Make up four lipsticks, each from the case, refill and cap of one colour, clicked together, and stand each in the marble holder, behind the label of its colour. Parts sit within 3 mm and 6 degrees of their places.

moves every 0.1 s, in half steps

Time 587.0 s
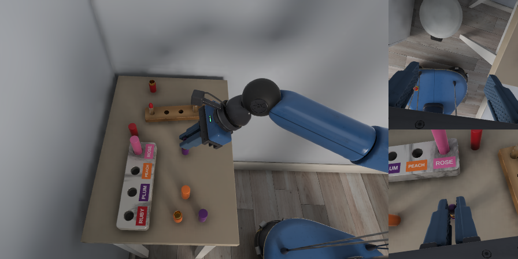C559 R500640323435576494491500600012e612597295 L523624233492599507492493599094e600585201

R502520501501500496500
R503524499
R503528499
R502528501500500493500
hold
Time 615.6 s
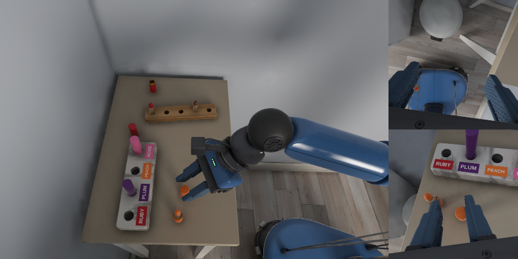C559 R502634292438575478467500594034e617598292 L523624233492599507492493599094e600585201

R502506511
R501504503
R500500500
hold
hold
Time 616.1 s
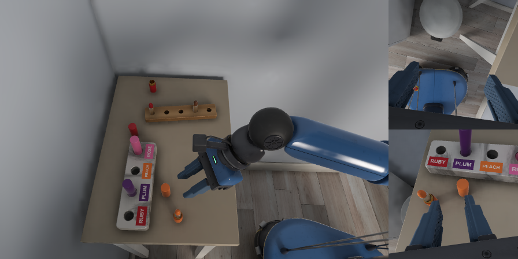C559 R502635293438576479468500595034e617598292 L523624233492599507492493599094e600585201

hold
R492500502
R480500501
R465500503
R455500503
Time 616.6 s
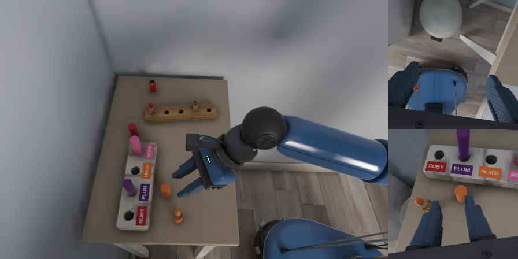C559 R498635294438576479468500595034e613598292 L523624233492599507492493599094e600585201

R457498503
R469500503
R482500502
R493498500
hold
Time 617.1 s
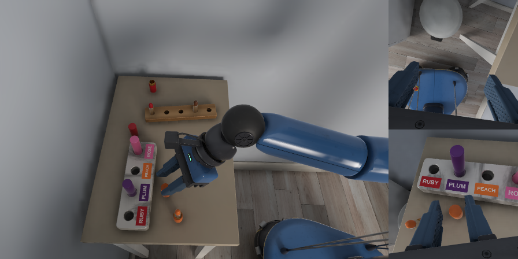C559 R490635294438576479468500595034e605596293 L523624233492599507492493599094e600585201

hold
hold
R500512500
R500526500499502502500
R500536500
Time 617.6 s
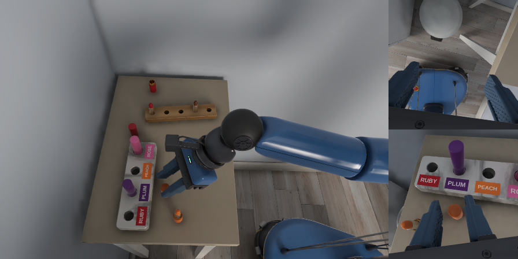C559 R490639294437575479469500595034e606596293 L523624233492599507492493599094e600585201

R500540500500500500500
R500536500
R500528500
R500518500
R501508498
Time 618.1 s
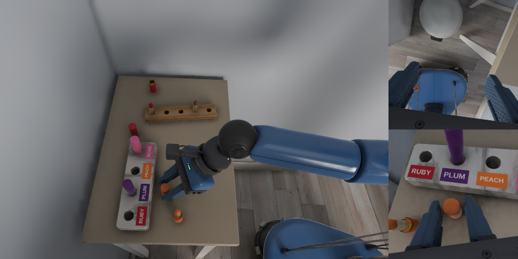C559 R490647294438575479469500595034e605596293 L523624233492599507492493599094e600585201

hold
R502500501
hold
hold
R500500500500500500466
hold
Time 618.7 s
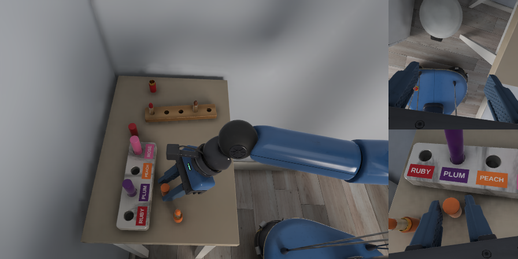C559 R490647294438575479469500595034e605596293 L523624233492599507492493599094e600585201

hold
hold
hold
hold
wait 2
R500488500
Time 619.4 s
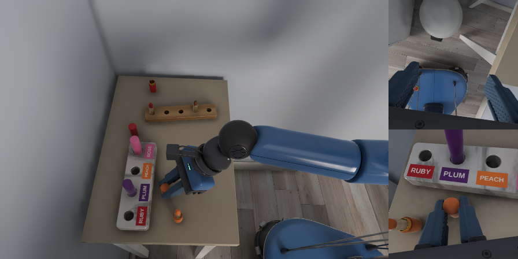C559 R490647294438575479469500595020e605596293 L523624233492599507492493599094e600585201

R501472498
R501448498500494500500
R503428499500488500500
R503426502500486500500
R507438504500488500500
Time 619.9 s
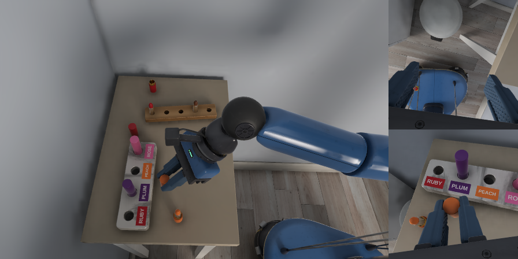C559 R491631294439575475461500592020e605596294 L523624233492599507492493599094e600585201

R507454507500492500500
R507470507500494500500
R504486505
R503494502
hold
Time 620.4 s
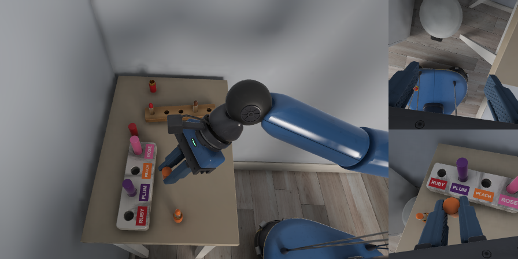C559 R492625296440575472458500591020e604596295 L523624233492599507492493599094e600585201

hold
R500500500
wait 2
R507500483
R513500466
R521502447
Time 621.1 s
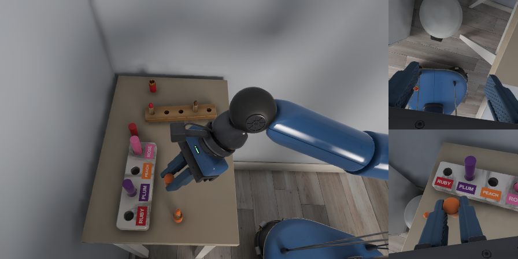C559 R494625291440575473458500591020e606596294 L523624233492599507492493599094e600585201

R524504434
R520508444
R514510461
R509512479
R503514492
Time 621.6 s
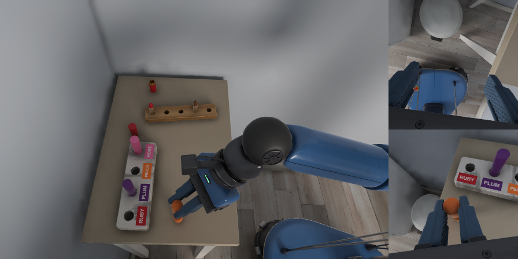C559 R498628279440575473458500591020e612597291 L523624233492599507492493599094e600585201

R501526498
R502536501
R502536501
R500530500
R500520500
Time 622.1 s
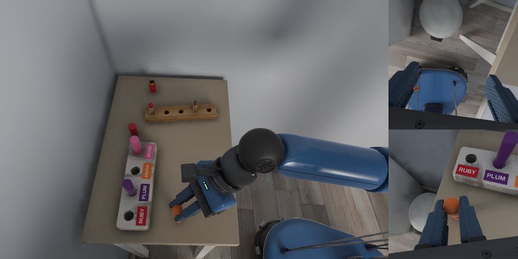C559 R498637279440575472458500591020e613598291 L523624233492599507492493599094e600585201

R500512500
R500506500
hold
hold
hold
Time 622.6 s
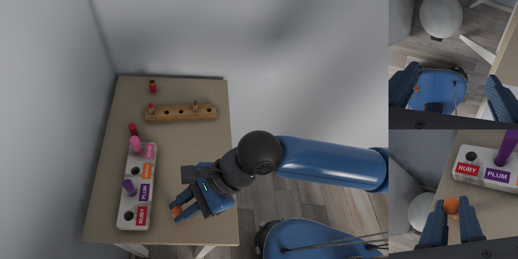C559 R498638279440575472458500591020e613598291 L523624233492599507492493599094e600585201

hold
hold
hold
R502498501
hold
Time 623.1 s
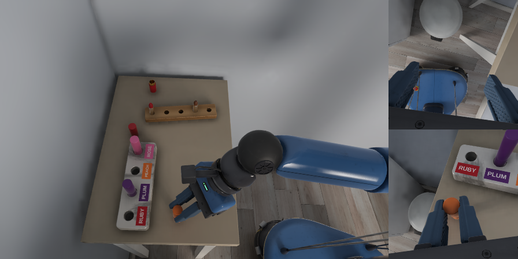C559 R498638279440575472458500591020e613598291 L523624233492599507492493599094e600585201

hold
hold
R501506498
R501514498501500498500
R500518500502500497500
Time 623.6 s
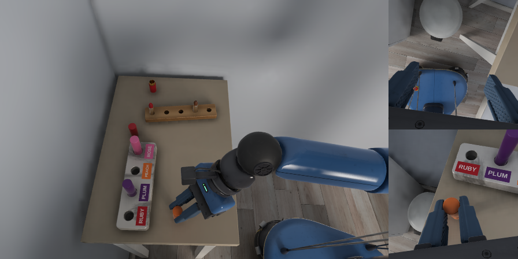C559 R498639279440575473458500591020e613598291 L523624233492599507492493599094e600585201

R502522501502500494500
R503528502
R503532502502500494500
hold
R502532501
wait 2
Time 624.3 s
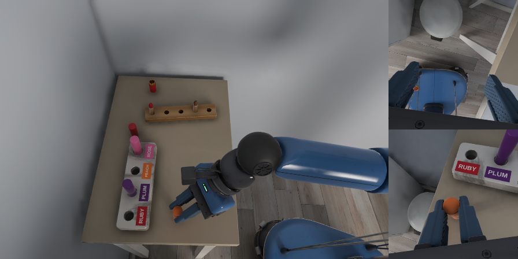C559 R498639279440575473458500591020e612597291 L524624233492599507492492599094e600585201

R502516501502500497500
R502494501501500498500
R500460500
R495424504500500500500
R474428528499508502500
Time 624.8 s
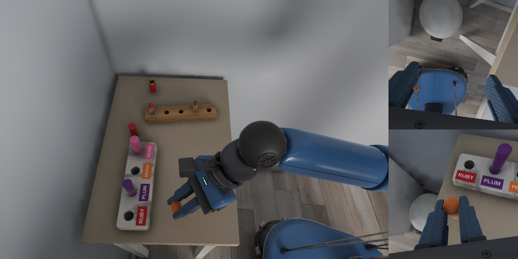C559 R497629281440576473459500591020e612598291 L523624233492599507492493599094e600585201

R449454555499516502500
R434482567500518500500
R434502567500518500500
R448510554500516500500
R465510539500512500500
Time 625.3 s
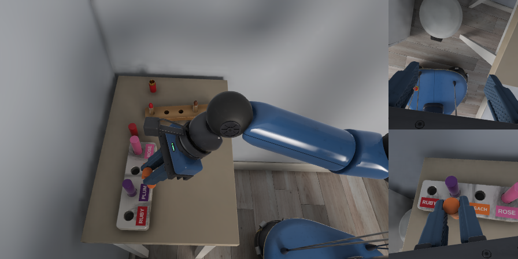C559 R481627297437575482474501597020e597594294 L523624233492599507492493599094e600585201

R481506521
R493502507502502501500
R499500502
hold
hold
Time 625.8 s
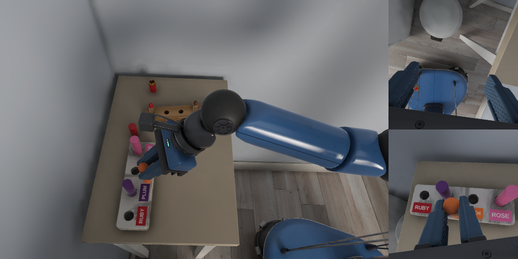C559 R479627299436575484476500597020e595593295 L523624233492599507492493599094e600585201

hold
hold
hold
R493498507
R482500517
R472502525
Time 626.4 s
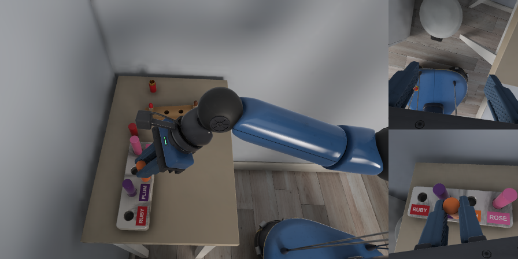C559 R477627300436575484475500597020e593593296 L523624233492599507492493599094e600585201

R467506528
R469506525
R479508517
R492510509
R498510503
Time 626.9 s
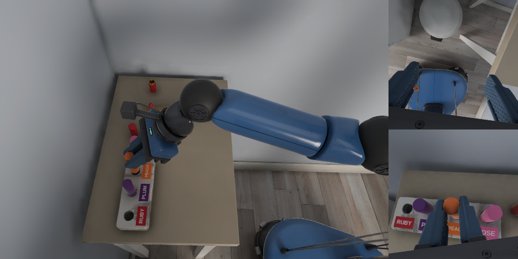C559 R470630306436575484475500597020e586590299 L523624233492599507492493599094e600585201

R500516500
R500522500
R500522500
R502518501
R502512501
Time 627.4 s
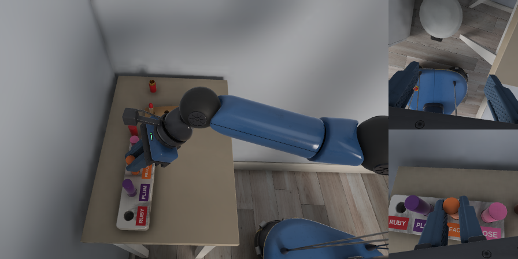C559 R470635306436575484475500597020e586590299 L523624233492599507492493599094e600585201

R500508500
hold
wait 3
R501502498500500500512
hold
hold
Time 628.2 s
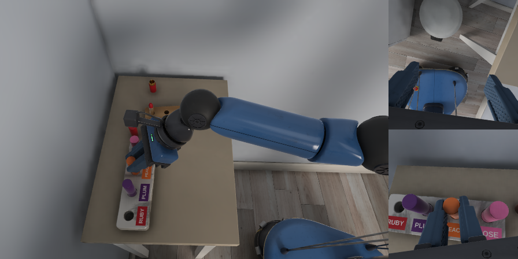C559 R470636306436575484476500597024e586590299 L523624233492599507492493599094e600585201

hold
hold
hold
R502496501
R502484501
R499468502
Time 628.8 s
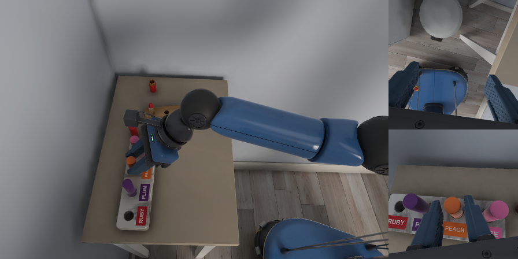C559 R471635306436575484476500597032e586590299 L523624233492599507492493599094e600585201

R499444504500506500500
R500424514499510502500
R506428545499512502500
R509444578501514503500
R510468598501516503500
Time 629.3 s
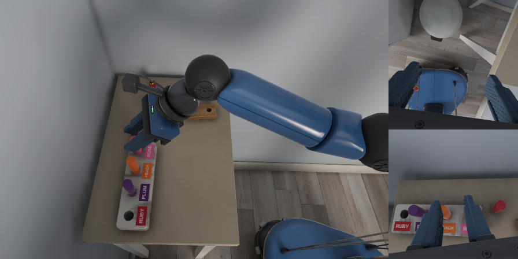C559 R471618316434574490485500599032e586589301 L523624233492599507492492599094e600585201

R511490606499516502500
R513510607499514502500
R511524603501514503500
R511540589502514501500
R510550572501512503500
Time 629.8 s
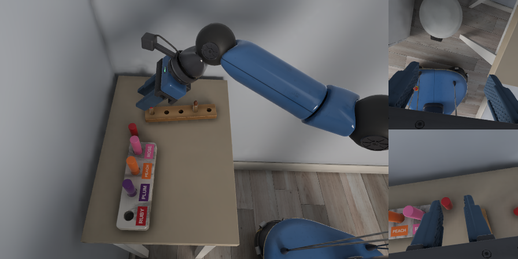C559 R475622344432573499499500600032e586588309 L523624233492599507492493599094e600585201

R507548550501510503500
R503538531500508500500
R502522516
R501510506502502501500
R502504501
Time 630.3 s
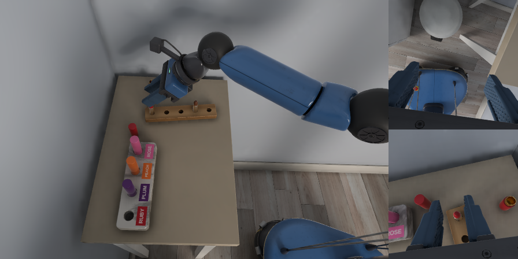C559 R475631352431572503504500600032e586587312 L523624233492599507492493599094e600585201

hold
R500498500
hold
hold
R500512500
R500526500
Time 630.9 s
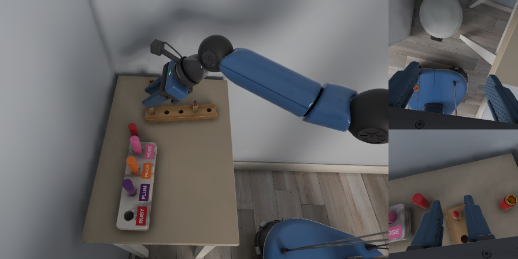C559 R475633352431572503504500600032e586587312 L523624233492599507492493599094e600585201

R500536500
R502540501
R503536499
R503528499
R500518500
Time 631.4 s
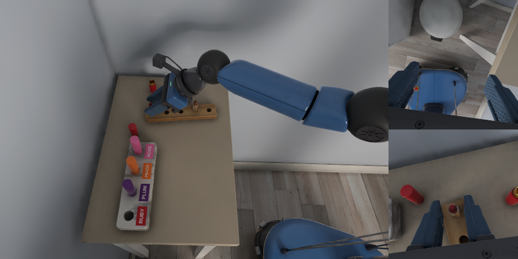C559 R476643352431572503504500600032e585587312 L523624233492599507492493599094e600585201

R500508500
R500502500
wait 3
R500498500500500500468
hold
hold
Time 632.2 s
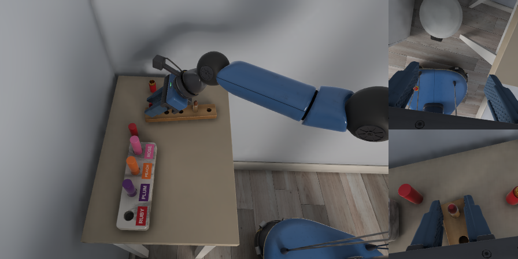C559 R475643352431572503505500600032e585586312 L523624233492599507492493599094e600585201

hold
hold
hold
hold
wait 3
R501486498
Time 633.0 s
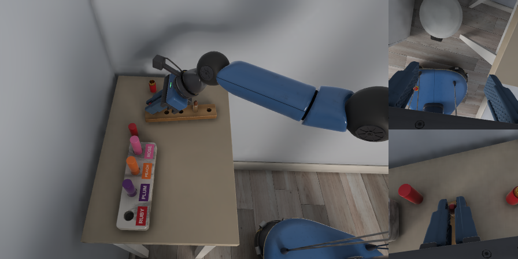C559 R476643352431572503505500600012e585586312 L523624233492599507492493599094e600585201

R501468503500502500500
R499448516500510500500
R496438531498518499500
R494450546500520500500
R492472555500518500500
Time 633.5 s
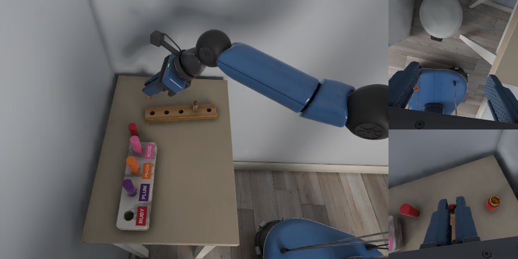C559 R475630360432572512517500599012e584586313 L523624233492599507492493599094e600585201

R492486548500512500500
R497492534500508500500
R498494518
R501498506500502500500
hold
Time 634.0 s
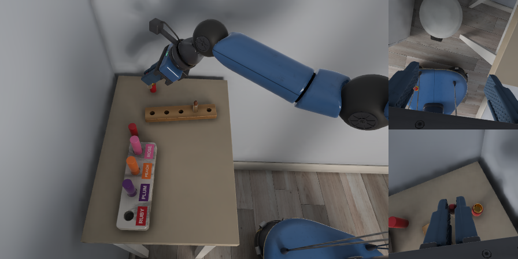C559 R474629367433572515523500597012e582583316 L523624233492599507492493599094e600585201

hold
hold
hold
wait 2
R501500510
R500500522
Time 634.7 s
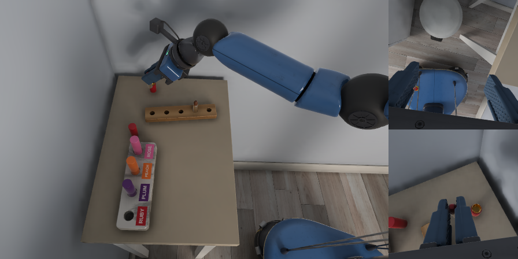C559 R474629368433572515523500597012e581583317 L523624233492599507492493599094e600585201

R498502535
R500504543
R501508534
R501510524
R501514513
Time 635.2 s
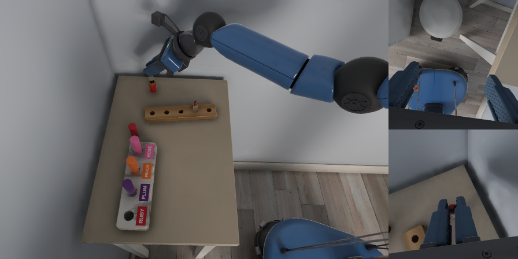C559 R474631377433572515523500597012e579579322 L523624233492599507492493599094e600585201

R499512504
R500514500
R500512500
R503512499
R502508501
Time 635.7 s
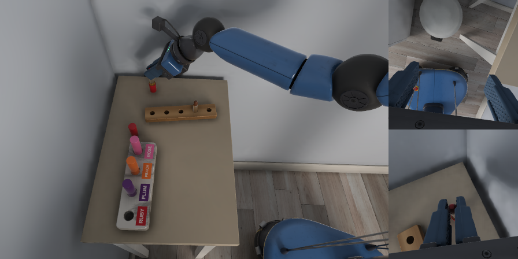C559 R474635377433572515523500597012e578579323 L523624233492599507492493599094e600585201

hold
hold
hold
R501508498
R501516498
R500520500
